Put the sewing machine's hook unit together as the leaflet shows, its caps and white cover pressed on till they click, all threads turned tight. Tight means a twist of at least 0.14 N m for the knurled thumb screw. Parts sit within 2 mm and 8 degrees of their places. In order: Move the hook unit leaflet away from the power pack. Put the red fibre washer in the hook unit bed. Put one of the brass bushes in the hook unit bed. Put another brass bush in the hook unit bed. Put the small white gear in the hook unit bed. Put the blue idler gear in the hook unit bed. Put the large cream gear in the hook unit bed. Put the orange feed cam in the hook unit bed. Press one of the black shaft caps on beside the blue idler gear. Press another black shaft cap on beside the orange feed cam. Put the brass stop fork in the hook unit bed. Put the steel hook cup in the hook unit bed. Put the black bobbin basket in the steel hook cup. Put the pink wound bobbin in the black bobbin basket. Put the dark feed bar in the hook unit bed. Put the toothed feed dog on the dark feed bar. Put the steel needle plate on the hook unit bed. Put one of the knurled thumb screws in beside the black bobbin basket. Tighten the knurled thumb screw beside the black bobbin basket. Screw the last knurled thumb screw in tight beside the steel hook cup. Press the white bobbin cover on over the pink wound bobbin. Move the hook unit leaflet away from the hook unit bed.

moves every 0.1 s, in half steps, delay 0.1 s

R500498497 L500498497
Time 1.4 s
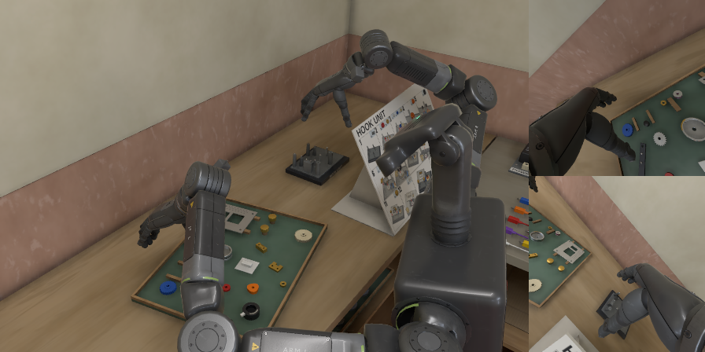C534 R536648537500600500407500537096t515488623i521606624m504606625r487607622l472604602e628635539 L446681456500600500593500463096t515512623i521394624m504394625r487393622l472396602e475664374

E490506
E467519
R503496497 E439535
E424544
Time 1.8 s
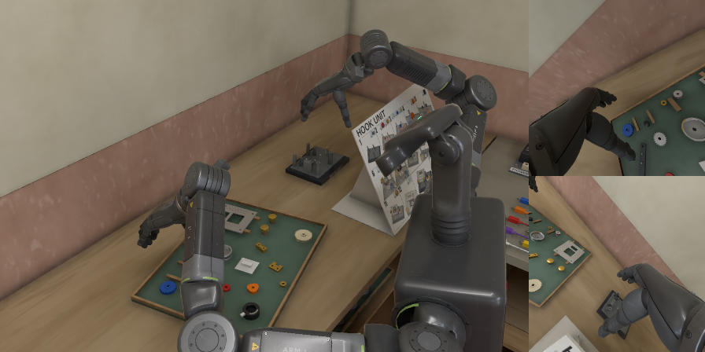C534 R536648538500600500407500537096t515488623i521606624m504606625r487607622l472604602e627634539 L446681456500600500593500463096t515512623i521394624m504394625r487393622l472396602e475664374

E430540
E454526
hold
hold
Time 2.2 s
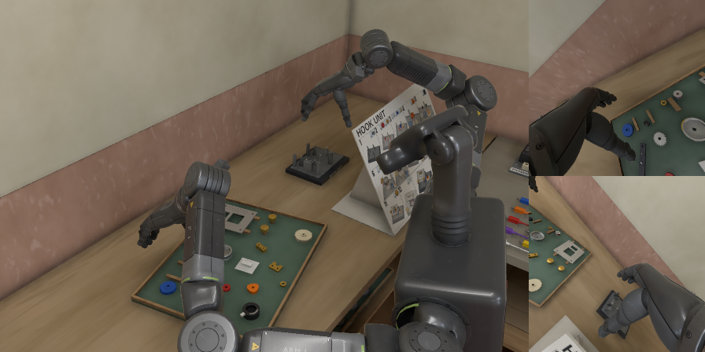C534 R536647538500600500407500537096t515488623i521606624m504606625r487607622l472604602e628635539 L446681456500600500593500463096t515512623i521394624m504394625r487393622l472396602e475664374

hold
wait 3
R502494497 L502494497
R503484495e505484496 L504482498e505502507
R505468496502500501500e512462491 L505464496502500501500e513496514
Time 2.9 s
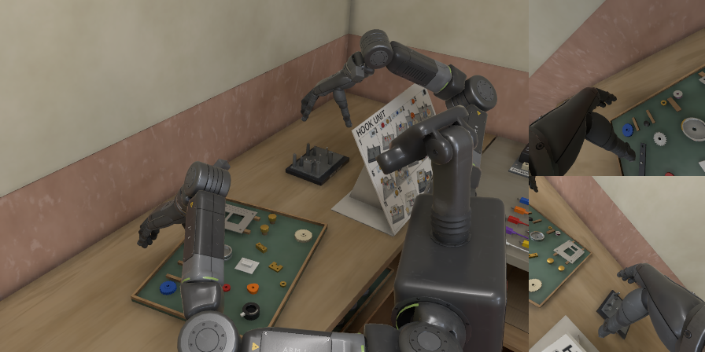C534 R536647538500600500407500537096t515488623i521606624m504606625r487607622l472604602e628634539 L446680456500600500593500463096t515512623i521394624m504394625r487393622l472396602e475664374

R505450496e517438487 L506448497e520484518
R505440496e516426484 L505440496501500503500e521472519
R503440495e512426484 L502440497e521468519
R499448497e510436487 L499450497e519468515
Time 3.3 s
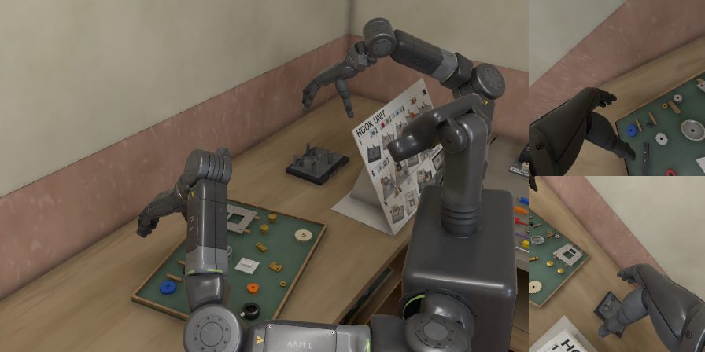C534 R537637537500600500407500537096t515488623i521606624m504606625r487607622l472604602e631620536 L447670456499600501593501463096t515512623i521394624m504394625r487393622l472396602e479660378

R498456499e509444492 L498458499e518468513
R499460497e510446494 L498462499e517468510
R499454497e508444493 L501456498500500500500e519464511
R501454498e507442492 L502456497e518466513
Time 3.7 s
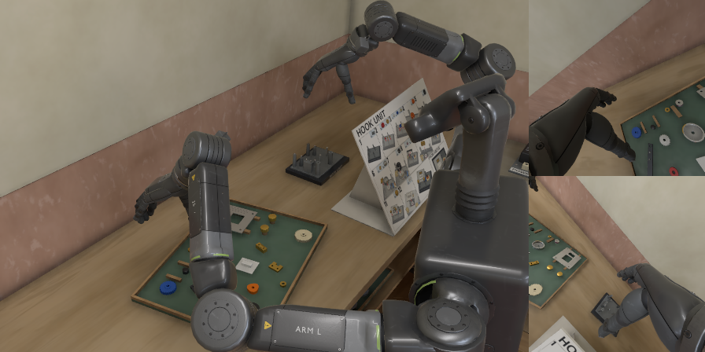C534 R536629537500600500407500537096t515488623i521606624m504606625r487607622l472604602e632608534 L446662456499600500593501463096t515512623i521394624m504394625r487393622l472396602e482653380

R499454497e507444492 L501456498e517468514
R499460497e505448496 L498462496e517474514
R497470498e505454498 L498472499501500498500e520480514
R497484498500500500500 Le515496513
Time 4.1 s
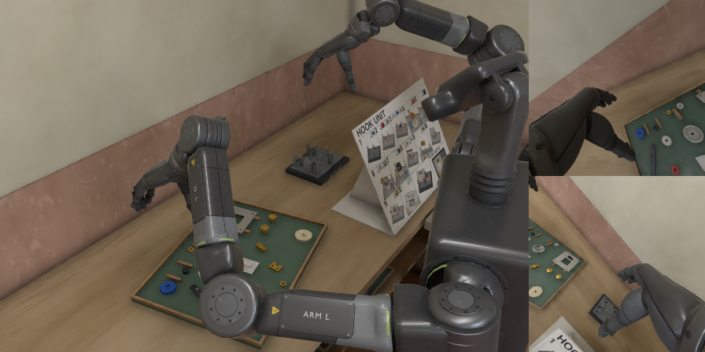C534 R536621537500600500407500537096t515488623i521606624m504606625r487607622l472604602e633598533 L446654456499600500593501463096t515512623i521394624m504394625r487393622l472396602e486648382

L499498497
hold
hold
hold
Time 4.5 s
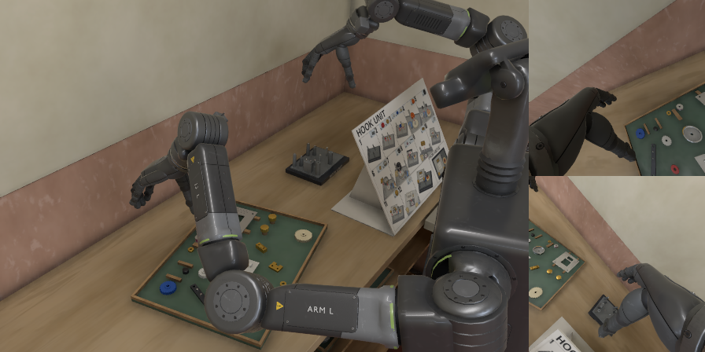C534 R536620538500600500407500537096t515488623i521606624m504606625r487607622l472604602e633596533 L446653456500600500593500463096t515512623i521394624m504394625r487393622l472396602e487649383

hold
R504496498
R504496500
R507498504497502501500
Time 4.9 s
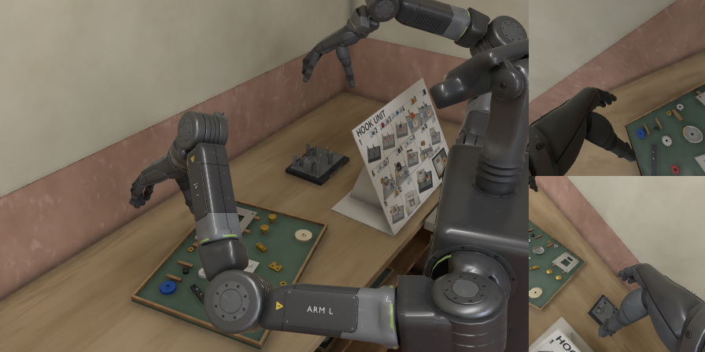C534 R536620538500600500407500537096t515488623i521606624m504606625r487607622l472604602e633596533 L446653456500600500593500463096t515512623i521394624m504394625r487393622l472396602e487649383

R510496510495504502500
R514498515494506503500e512516502
R519498520491508504500e517518503
R523500524490508506500e519524504
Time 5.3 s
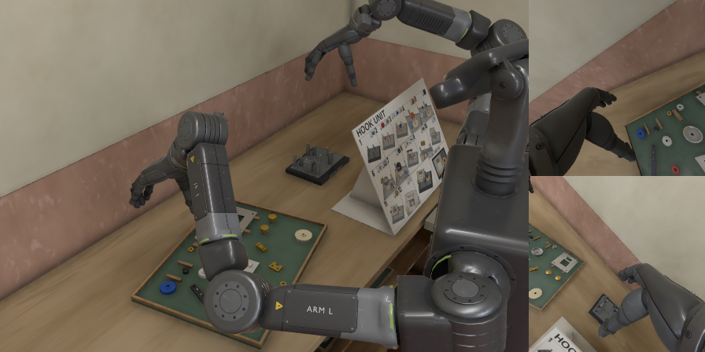C534 R538620541498600496408500540096t515488623i521606624m504606625r487607622l472604602e635599534 L446653456500600500593500463096t515512623i521394624m504394625r487393622l472396602e487649383

R525500528487508506500e519530506
R526504531485508506500e521538507
R528506532483510506500e518540508 L501498498
R526512531480508507500e517546510
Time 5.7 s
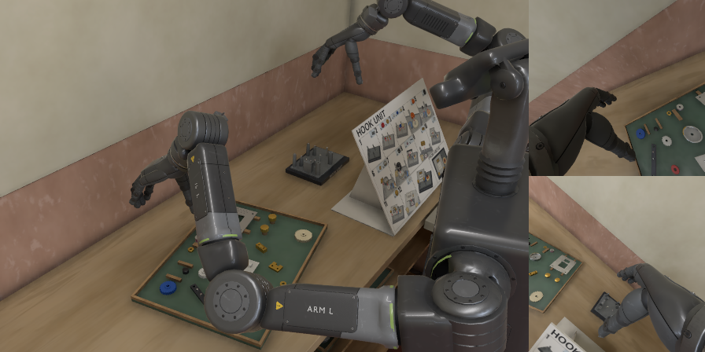C534 R543621547493599486411501545096t515488623i521606624m504606625r487607622l472604602e639606535 L446653456500600500593500463096t515512623i521394624m504394625r487393622l472396602e487649383

R524516530480508507500e514550512
R521520528477506508500e508554514
R515522527475504507500
R507526520475500507500
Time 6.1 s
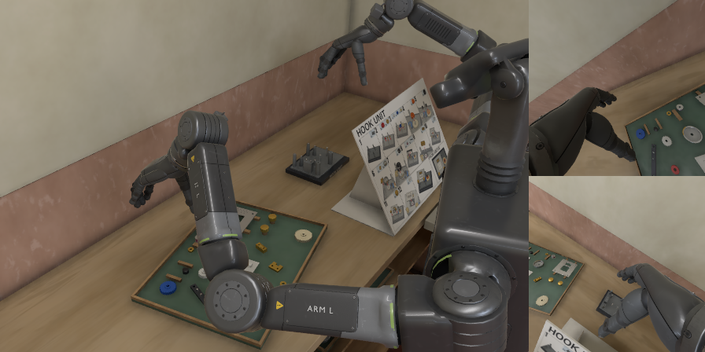C534 R547625552487595471413503549096t515488623i521606624m504606625r487607622l472604602e641617538 L446653456500600500593500463096t515512623i521394624m504394625r487393622l472396602e487649383

R498528515475498507500e486554517
R491528508475496507500e480560519
R483526502475492504500e467558522
R475522495476488505500e462546522
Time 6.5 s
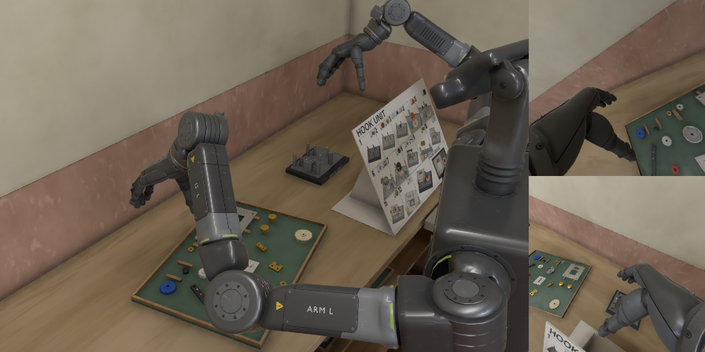C534 R545631554484588455411507546096t515488623i521606624m504606625r487607622l472604602e637627541 L446653456500600500593500463096t515512623i521394624m504394625r487393622l472396602e487649383

R466520487477486503500e451542521
R457516483481484501500e445534520 Le501500503
R452508475484482500500e437524522
R448502470489480499500e435512518
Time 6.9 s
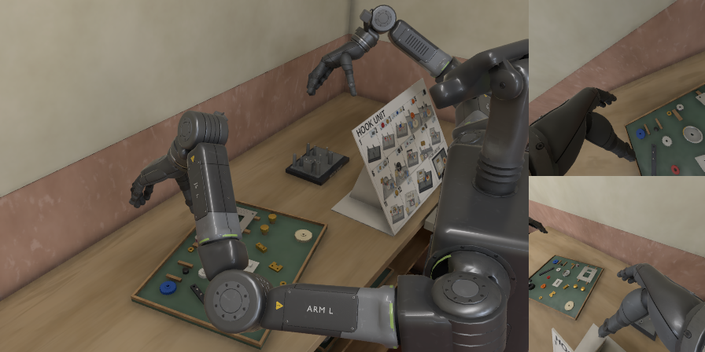C534 R538634552488580442407511535096t515488623i521606624m504606625r487607622l472604602e627634545 L446653456500600500593500463096t515512623i521394624m504394625r487393622l472396602e487649383

R445502467491478495500e431504516
R448500466498478492500e431492512
R451496465502478488500e431482509
R453496464509480484500e430472506
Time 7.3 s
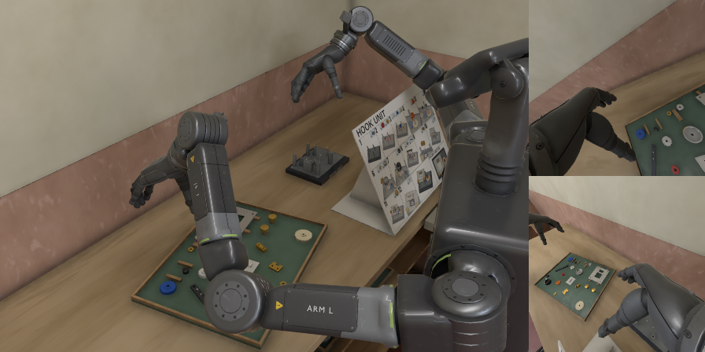C534 R527635545501579438404517520096t515488623i521606624m504606625r487607622l472604602e613633548 L446653456500600500593500463096t515512623i521394624m504394625r487393622l472396602e487649383

R457494466513480482500e433462501 Le499500502
R464492470518482480500e437454497 Le499498502
R470488476522484478500e440448492
R479484481524488477500e447442488
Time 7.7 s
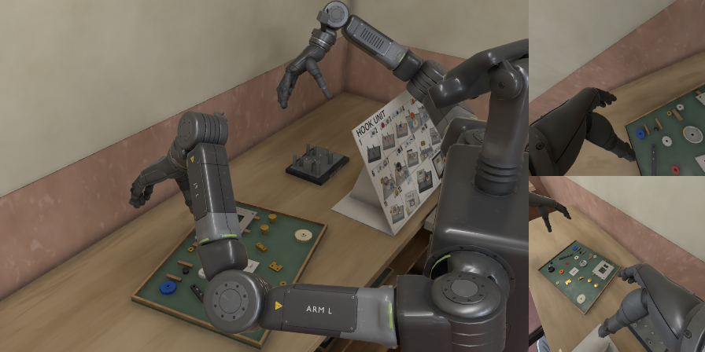C534 R520634540520583448405529510096t515488623i521606624m504606625r487607622l472604602e600624547 L446653456500600500593500463096t515512623i521394624m504394625r487393622l472396602e487649383

R484480488526492478500e460440485
R491476492527496481500e468444484
R495474497527498481500e471444481
R501474503524502482500e474446481
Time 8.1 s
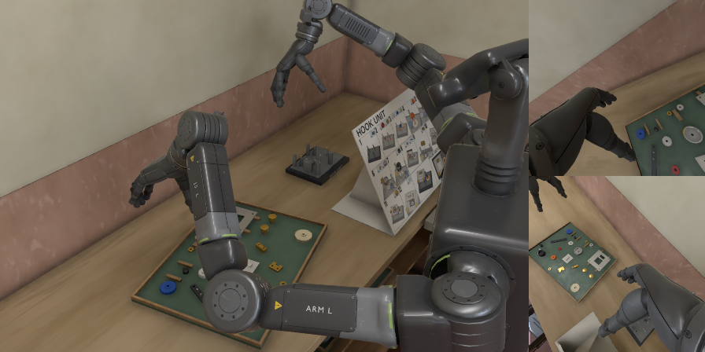C534 R518630540534587464409540513096t515488623i521606624m504606625r487607622l472604602e593613544 L446653456500600500593500463096t515512623i521394624m504394625r487393622l472396602e487648383

R503472506523504483500e481450480
R505472507522506485500e486454480
R507474508521506487500e488458481
R508476507519508488500e491466483
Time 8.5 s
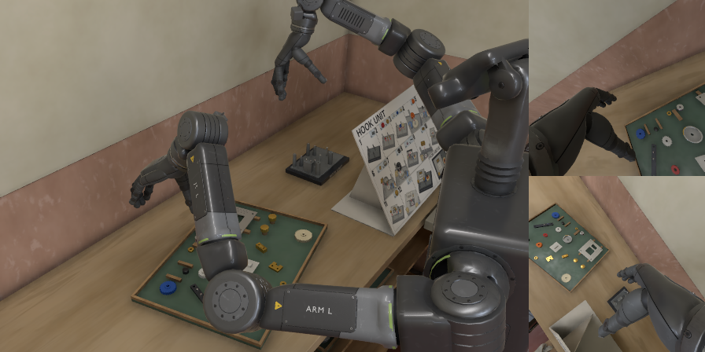C534 R519626542542587476415547523096t515488623i521606624m504606625r487607622l472604602e590604540 L446653456500600500593500463096t515512623i521394624m504394625r487393622l472396602e487649383

R508478507517508491500e494470485
R507482504513506494500
R507486504509504496500
hold
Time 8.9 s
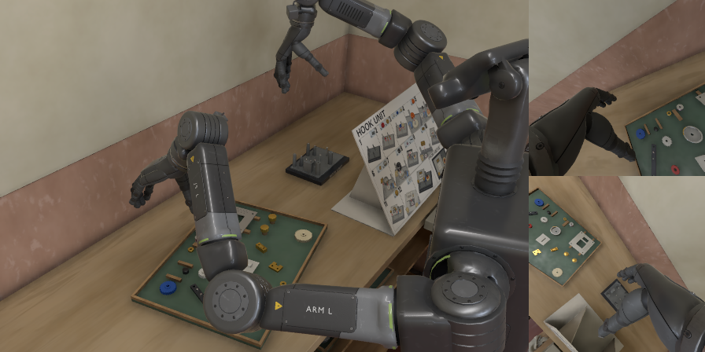C534 R521622544546587481419549531096t515488623i521606624m504606625r487607622l472604602e589599538 L446653456500600500593500463096t515512623i521394624m504394625r487393622l472396602e487649383

R503494499
hold
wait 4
R503496495
R504496493
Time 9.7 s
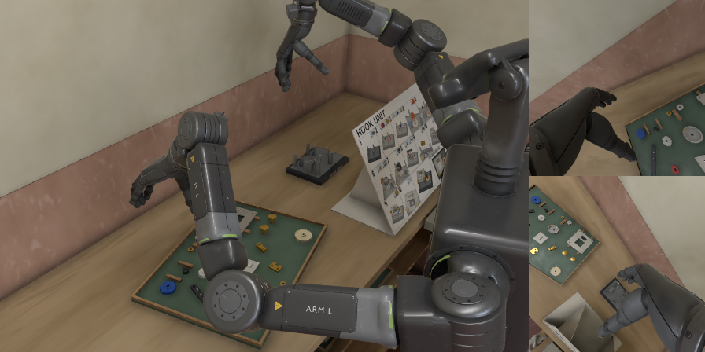C534 R521622545546587482419549531096t515488623i521606624m504606625r487607622l472604602e589599538 L446653456500600500593500463096t515512623i521394624m504394625r487393622l472396602e487649383

hold
hold
hold
B500499498
B499497487
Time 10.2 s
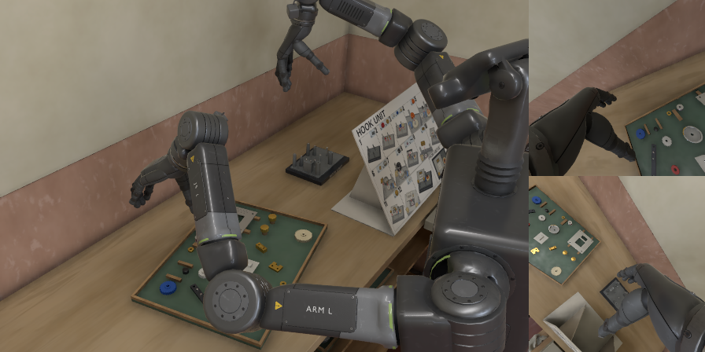C534 R521622544546587482419549531096t515488623i521606624m504606625r487607622l472604602e590599538 L446653456500600500593500463096t515512623i521394624m504394625r487393622l472396602e487649383

B498492470
B497488453
R507498504500500500500 B496484442
R505498503 B496482435
